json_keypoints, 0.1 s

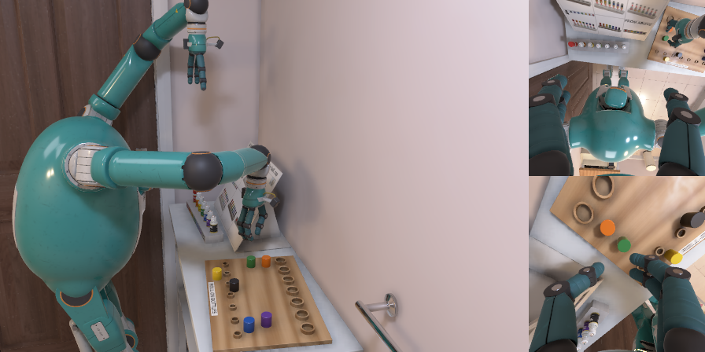R 443 -263 113, -6 -3 -100, -80 -60 6, 34, tips 0 -26 146, 12 25 147, -12 25 147. L 339 -4 529, 0 0 -100, 0 -100 0, 126, tips 0 75 145, 12 -74 147, -12 -74 147. Base. Camera 29 -1487 723, 32 89 -32, 94 -33 3
{"right": {"points": [449.2, -260.1, 232.8, 464.0, -247.1, 111.4, 421.0, -279.3, 114.7], "thumb": [0.0, -26.0, 145.7], "index": [11.5, 25.1, 146.7], "middle": [-11.5, 24.9, 146.6]}, "left": {"points": [338.2, -4.2, 649.0, 338.7, -77.3, 529.1, 338.8, 68.8, 529.0], "thumb": [0.0, 75.1, 145.4], "index": [11.5, -74.1, 146.5], "middle": [-11.5, -74.1, 146.5]}, "base": [0.0, 0.0, 0.000]}

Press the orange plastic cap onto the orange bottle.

{"right": {"points": [477.6, -282.9, 209.8, 492.7, -270.3, 88.4, 451.0, -304.9, 91.7], "thumb": [0.0, -25.9, 145.7], "index": [11.5, 25.5, 146.7], "middle": [-11.5, 25.8, 146.5]}, "left": {"points": [339.4, -3.9, 648.2, 339.8, -77.0, 528.2, 339.9, 69.1, 528.2]}, "base": [-0.2, -0.2, 0.000]}
